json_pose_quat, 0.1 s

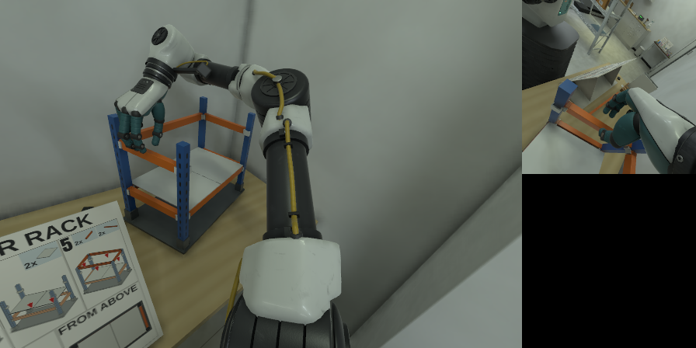R 431 -474 309, -2 2 -100, 15 99 2, 28, tips 15 25 124, 24 68 126, 6 68 125, -9 40 65, -21 39 59. Base. Head -76 29. Camera 113 -94 555, 10 -84 -53, -95 -24 19
{"arm": {"position": [0.431, -0.474, 0.309], "rotation": [0.012, -0.074, -0.997, -0.011], "gripper": 0.028, "thumb": [0.015, 0.025, 0.124], "index": [0.024, 0.068, 0.126], "middle": [0.006, 0.068, 0.125], "ring": [-0.009, 0.040, 0.065], "little": [-0.021, 0.039, 0.059]}, "base": [0.000, 0.000, 0.000], "head": [-1.334, 0.513]}

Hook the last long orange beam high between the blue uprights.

{"arm": {"position": [0.424, -0.441, 0.327], "rotation": [0.048, -0.043, -0.998, -0.022], "thumb": [0.015, 0.025, 0.125], "index": [0.024, 0.069, 0.126], "middle": [0.006, 0.069, 0.125], "ring": [-0.010, 0.041, 0.066]}, "base": [0.000, 0.000, -0.001]}
